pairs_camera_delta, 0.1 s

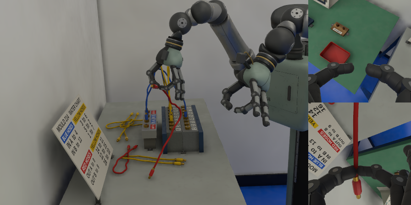R 20 -46 1275, -30 95 11, 87 32 -37, 0, tips 0 -14 129, 23 78 145, 0 3 131, -23 77 145. L 206 22 984, -58 81 -10, -48 -24 84, 17, tips 0 18 129, 23 -102 129, 0 -16 130, -23 -103 129. Base. Camera 726, -5 -95 -30

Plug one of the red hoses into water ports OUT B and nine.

R: position x=-1 y=-30 z=-9 rotation rx=+3.1 ry=-12.3 rz=+0.2 grip=+1 thumb thumb_x=+0 thumb_y=+19 thumb_z=-14 index index_x=+0 index_y=+0 index_z=+1 middle middle_x=+0 middle_y=-28 middle_z=-25 ring ring_x=+0 ring_y=+0 ring_z=+0 | L: position x=+0 y=+0 z=+0 grip=+1 thumb thumb_x=+0 thumb_y=+0 thumb_z=+0 index index_x=+0 index_y=+0 index_z=+0 middle middle_x=+0 middle_y=+0 middle_z=+0 ring ring_x=+0 ring_y=+0 ring_z=+0 | base forward=+0 left=+0 turn_left=+0.0
